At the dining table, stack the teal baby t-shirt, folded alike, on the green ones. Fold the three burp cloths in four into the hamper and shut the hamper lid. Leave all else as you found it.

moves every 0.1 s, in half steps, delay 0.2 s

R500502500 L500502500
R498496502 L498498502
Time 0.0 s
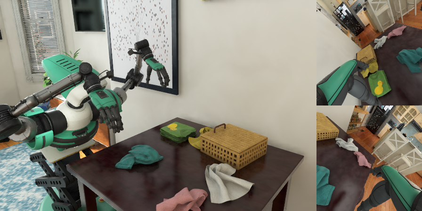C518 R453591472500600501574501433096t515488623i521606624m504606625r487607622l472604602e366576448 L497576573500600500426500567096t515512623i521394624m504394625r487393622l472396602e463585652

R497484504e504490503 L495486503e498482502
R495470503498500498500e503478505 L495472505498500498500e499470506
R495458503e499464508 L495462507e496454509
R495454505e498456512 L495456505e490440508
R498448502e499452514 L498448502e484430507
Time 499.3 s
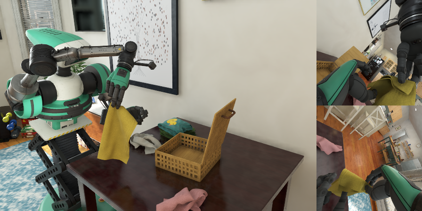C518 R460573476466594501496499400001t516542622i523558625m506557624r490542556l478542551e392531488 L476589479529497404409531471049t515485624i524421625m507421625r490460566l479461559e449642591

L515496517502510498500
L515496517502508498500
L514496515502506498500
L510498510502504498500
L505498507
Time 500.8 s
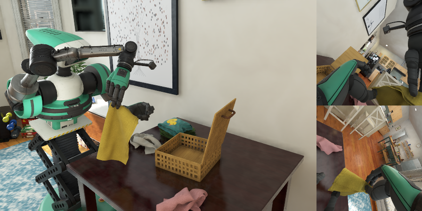C518 R460573476466594501496499400001t516542622i523558625m506557624r490542556l478542551e392531488 L481587485519500402408534482050t515485624i524421625m507421625r490460566l479461559e454640600

hold
hold
hold
hold
hold
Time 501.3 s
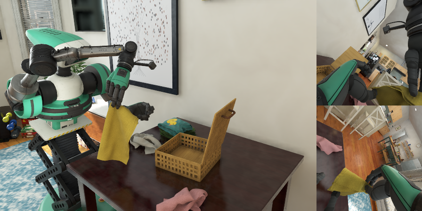C518 R460573476466594501496499400001t516542622i523558625m506557624r490542556l478542551e392531488 L481587485519500402408534482050t515485624i524421625m507421625r490460566l479461559e454640600

hold
hold
hold
hold
hold
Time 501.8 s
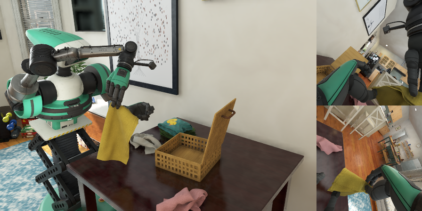C518 R460573476466594501496499400001t516542622i523558625m506557624r490542556l478542551e392531488 L481587485519500402408534482050t515485624i524421625m507421625r490460566l479461559e454640600

hold
hold
hold
hold
hold
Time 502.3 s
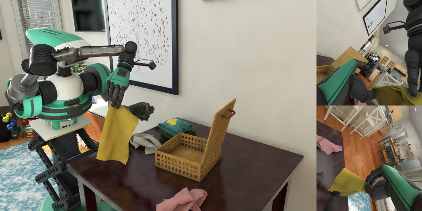C518 R460573476466594501496499400001t516542622i523558625m506557624r490542556l478542551e392531488 L481587485519500402408534482050t515485624i524421625m507421625r490460566l479461559e454640600

hold
hold
hold
L498500500501502496500
L499500496501502492500t500495500i500503500m500502500
L499498494502502490500t500498500i500502500
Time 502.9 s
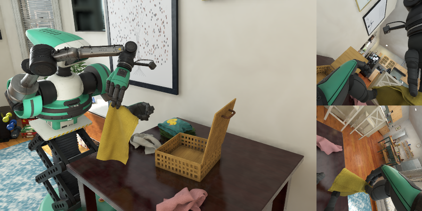C518 R460573476466594501496499400001t516542622i523558625m506557624r490542556l478542551e392531488 L481587485519500402408534482050t515485624i524421625m507421625r490460566l479461559e454640600

L497496491504502487500t500495500i500502500
L497494491505502485500t500501500
L498496489505502485500t500501500
L498496489505502485500e523486498
L497496491505502485500
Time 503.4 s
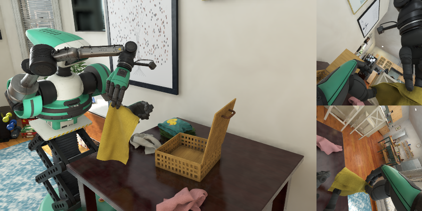C518 R460573476466594501496499400001t516542622i523558625m506557624r490542556l478542551e392531488 L481586483517501402411544485044t515482624i524423625m507423625r490460566l479461559e457639600

L499496494502502486500
L499496496501502492500
L498500498501502496500
hold
hold
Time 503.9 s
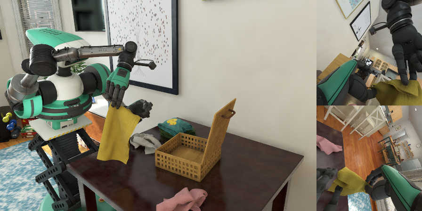C518 R460573476466594501496499400001t516542622i523558625m506557624r490542556l478542551e392531488 L481584481516502401417555488045t515483624i524423625m507423625r490460566l479461559e460636600

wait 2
L498504500t500497500i500503500m500503500
L496504499t500495500i500505500m500504500
L494504499i500505500m500504500
L494504499t500496500i500505500m500504500
L496506499t500496500i500505500m500504500
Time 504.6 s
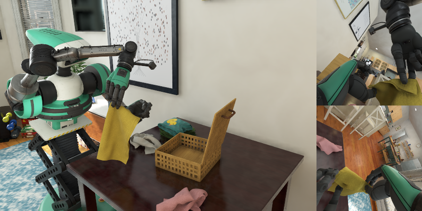C518 R460573476466594501496499400001t516542622i523558625m506557624r490542556l478542551e392531488 L480584481515503401418555489040t515481624i524426625m507425625r490460566l479461559e460637601

L496506499i500505500m500504500
L494506499t500496500i500505500m500504500
L494504501502498500500t500496500i500505500m500504500
L494504501t500496500i500505500m500504500
L496504499500500500500t500496500i500505500m500504500
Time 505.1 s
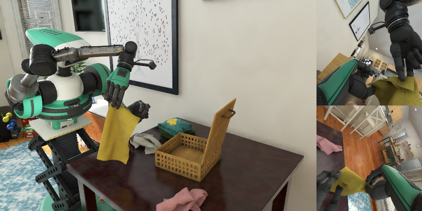C518 R460573476466594501496499400001t516542622i523558625m506557624r490542556l478542551e392531488 L479585480515503401418555489028t515475624i524434625m507431625r490460566l479461559e459637600

L496506499t500496500i500505500m500504500
L496506499t500496500i500505500m500504500
L494506499t500496500m500504500
Lt500496500m500504500
L496504499t500496500m500504500
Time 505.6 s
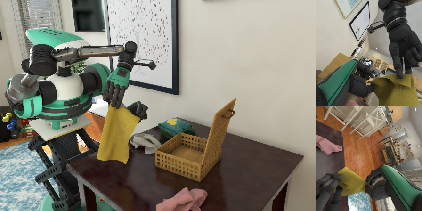C518 R460573476466594501496499400001t516542622i523558625m506557624r490542556l478542551e392531488 L478586480516503401418555489014t515469624i524442626m506438625r490460566l479461559e458638600

L496504499t500499500i500501500m499500500
Lt500494498i499505499m500502499r500500499
Lt501488496i499508498m500505498r500500497l501500497
Lt501484494i498509497m500508497
Lr500500497
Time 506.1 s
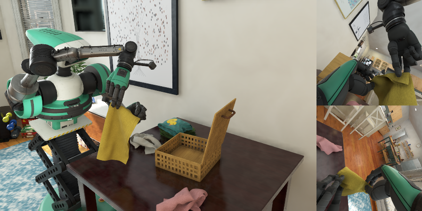C518 R460573476466594501496499400001t516542622i523558625m506557624r490542556l478542551e392531488 L477587480516503401418555489007t515465624i524444626m506442625r490460566l479461559e458638600

Lr500500497l501500498
Li499508497l500500498
Lt501487495r500500497l500500498
Ll500500498
Lm499504498r500499497l500499498
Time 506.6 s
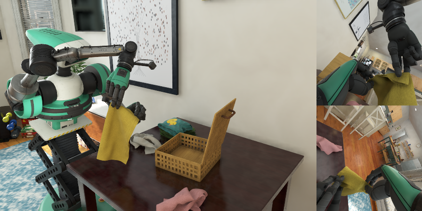C518 R460573476466594501496499400001t516542622i523558625m506557624r490542556l478542551e392531488 L477587480516503401418555489000t515461623i523447625m506446623r490460561l479461556e458638600

Lt501486495l500499498
hold
Lr500499499l500499499
Lm500505498l500499499
Lr499499499
Lr499499499l500499499
Li498509497
Lr500499499
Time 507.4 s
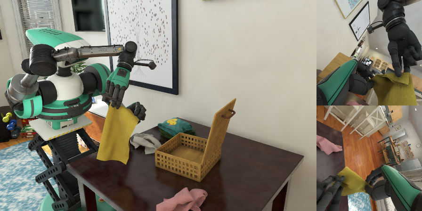C518 R460573476466594501496499400001t516542622i523558625m506557624r490542556l478542551e392531488 L477587480516503401418555489000t516461623i524447625m506446624r490458556l478458551e458638600

R500500500 L500500502502500500500
R500496500500494498500 L502496502504500499500
R502492498501490494500 L506490503509502497500t501485495
R504490499501486492500 L509486504513506498500
R508488499501482492500 L511482506515508497500m500505498
R512486500502480490500 L513480508517508495500
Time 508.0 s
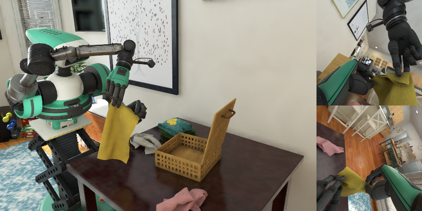C518 R460572476468595500501500400001t516542622i523558625m506557624r490542556l478542551e391530487 L478585480515508401418557492000t516461624i525447626m506446624r490457556l478458551e460637600

R512484500502480490500 L515478509519506495500i497509496
R512486500502478490500 L517478509521506496500t501485494m500506497
R514488502504478489500 L516480511521508496500
R516490503502478488500 L516480511519508495500
R516490503502478490500 L518482511519508495500e543442520
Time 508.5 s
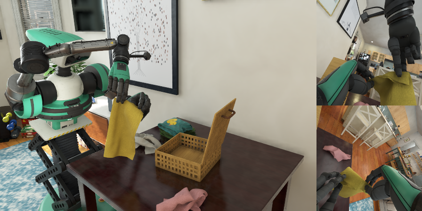C518 R464568476477597496521501402001t517542622i523558625m506557624r490542556l478542551e386528484 L482579483509524403420560508000t516461624i524447626m506446624r490457556l478458551e471627603

R517490505502478490500 L520484512519508497500e541438522
R517492505502478488500 L522484514519508497500
R519494507502480488500e487494494 L522484516519508495500
R519494507502480490500e489496496 L522482516521506496500
R523494510502478490500e493498495 L523482518521506496500
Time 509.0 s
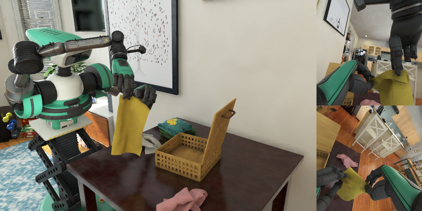C518 R470565477488599495541500409001t517542622i523559625m506557624r490542556l478542551e382527481 L487575486503541409423560524000t516460624i524447626m507446624r490457556l478458551e482613610

R525496510502478490500 L525484521519508495500
R526496513502478488500 L527484521519508495500
R528496515502478488500 L527486521519508495500
R528496515502478490500 L527484521519508495500
R530498515502480490500 L530486524519508497500
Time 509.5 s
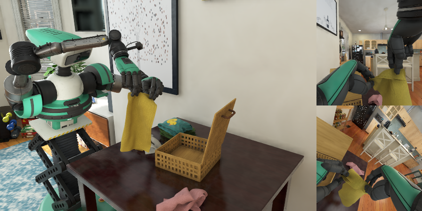C518 R477563480499600495558497419001t517542622i523559625m506557624r490542556l478542551e380528479 L494570492500557418428557540000t516460624i524447625m507447624r490457556l478458551e487598616

R532498516502480488500 L530488524519506497500
R534500516502478488500 L530490524519506495500
R532500516502478490500 L530494524519508495500
R534500516502478490500 L532496524521508496500
R536502517504478489500e508508499 L534496524519506495500
